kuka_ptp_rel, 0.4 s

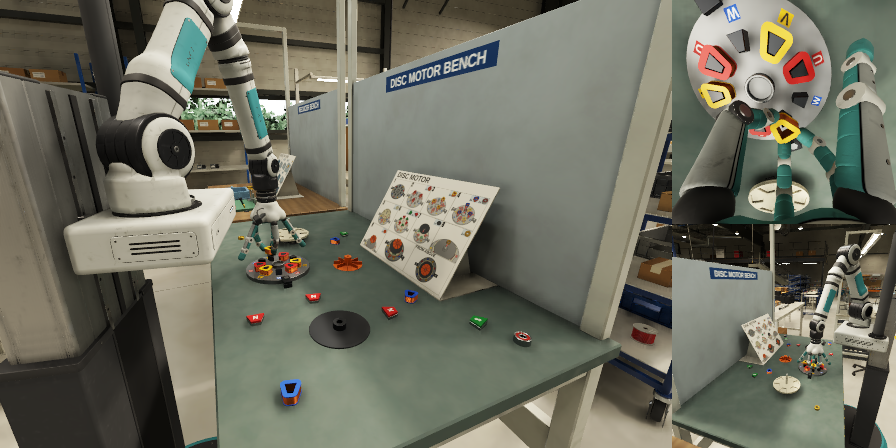R joints -59 25 136 0 20 -52, 242 308 55, 0 0 -100, -37 93 0, 31, tips 0 -23 146, 99 -32 140, 14 19 146, -13 19 146, -95 -31 143. Torso joints 762. Base. Camera 280 -595 389, 18 94 -28, 98 -19 -1

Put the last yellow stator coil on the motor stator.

PTP_REL {A1 -0.21, A2 0.31, A3 -0.13, A4 0.05, A5 -0.17, A6 0.16}
GRIP(15.9)
